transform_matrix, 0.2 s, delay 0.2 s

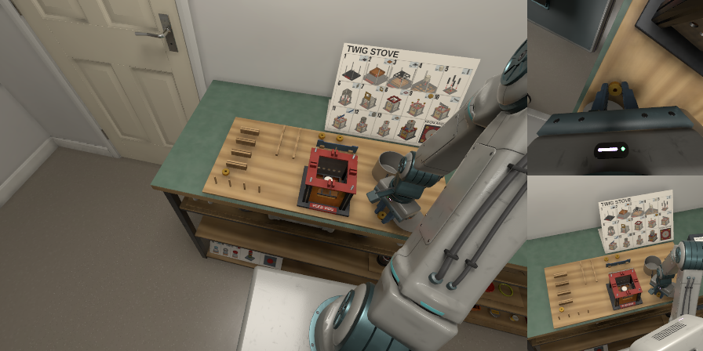R 402 -111 26, 0 0 -100, 84 54 0, 24. Camera -5 164 710, 57 11 -81, 19 -98 0
matrix: -0.535 0.845 -0.001 0.402 0.845 0.535 -0.003 -0.111 -0.002 -0.003 -1.000 0.026; gripper: 0.024

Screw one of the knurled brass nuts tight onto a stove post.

matrix: -0.550 0.835 -0.003 0.401 0.835 0.550 -0.003 -0.109 -0.001 -0.004 -1.000 0.047; gripper: 0.018
